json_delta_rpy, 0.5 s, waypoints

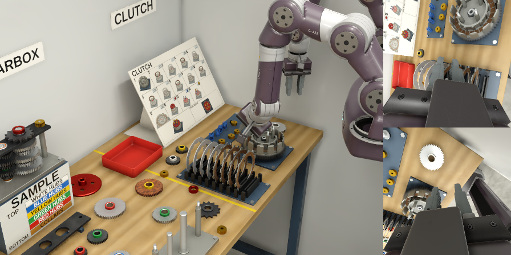R 352 -308 178, 0 -1 -100, -88 -47 0, 30. L 439 20 176, 37 -56 -74, -81 20 -56, 16. Base. Camera 90 1446 1019, 30 -81 -50, -94 -35 0

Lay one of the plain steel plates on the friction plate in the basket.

{"right": {"position": {"x": 0.0, "y": -0.1, "z": 0.0}, "rotation": {"roll": -0.1, "pitch": 0.0, "yaw": 0.0}}, "left": {"position": {"x": 71.3, "y": 82.3, "z": -8.0}, "rotation": {"roll": 7.2, "pitch": 31.2, "yaw": 3.6}}, "base": {"forward": -0.1, "left": -0.1, "turn_left": 0.0}}
